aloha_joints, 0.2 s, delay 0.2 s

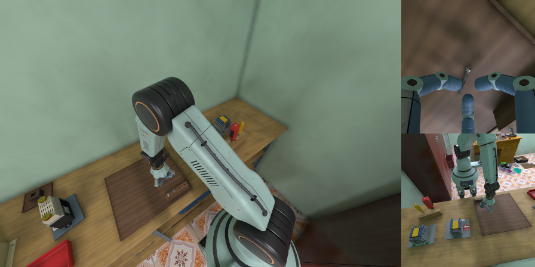R joints -18 43 112 -3 21 -166, 425 144 33, 0 0 -100, -99 -12 0, 21, tips 0 -19 132, 16 9 133, -16 9 133. Torso joints 316. Base. Camera 34 164 768, 55 -39 -73, -58 -82 0
[-0.314, 0.742, 1.961, -0.057, 0.366, -2.897, 0.15, 0.000, -0.019, 0.132, 0.016, 0.009, 0.133, -0.016, 0.009, 0.133, 0.316, 0.000, 0.000, 0.000]

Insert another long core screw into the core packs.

[-0.312, 0.777, 1.960, -0.050, 0.326, -2.914, 0.15, 0.000, -0.019, 0.132, 0.017, 0.010, 0.133, -0.017, 0.009, 0.133, 0.316, 0.000, 0.000, 0.000]
